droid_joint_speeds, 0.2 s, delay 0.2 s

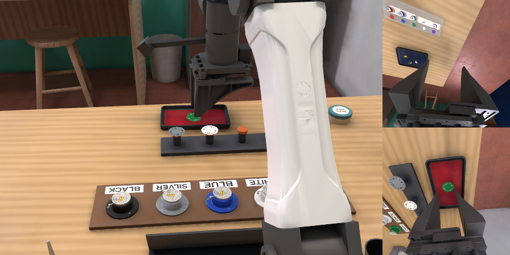R joints -1 39 72 70 89 90, 494 -265 833, -1 1 -100, 100 -2 -1, 38. L joints 0 22 79 77 90 2, 395 296 913, 3 0 -100, -4 100 0, 75. Camera -127 -162 1194, 83 -12 -54, -15 -99 -1

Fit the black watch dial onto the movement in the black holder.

[-0.44, -0.55, 0.57, -0.03, 0.00, -0.18, 0.49, 0.00, 0.00, 0.00, 0.00, 0.00, 0.00, 0.00]
